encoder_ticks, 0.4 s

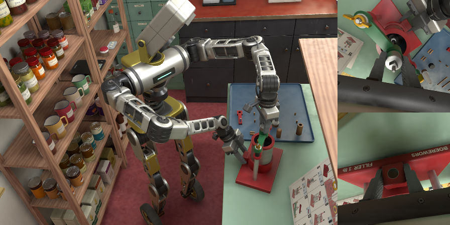R joints 86 -2 -114 85 -130 54 -99, 484 120 919, 51 26 -82, -45 89 0, 39. L joints 106 25 -98 67 -76 95 -74, 544 150 1126, 0 0 -100, -89 45 0, 29. Torso joints 482. Base. Camera 1108 -613 2031, -65 39 -65, 60 79 -11
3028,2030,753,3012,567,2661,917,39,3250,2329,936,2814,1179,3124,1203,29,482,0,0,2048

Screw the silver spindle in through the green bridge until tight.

3029,2031,753,3013,568,2661,916,27,3238,2331,961,2816,1160,3137,615,19,481,0,0,2048
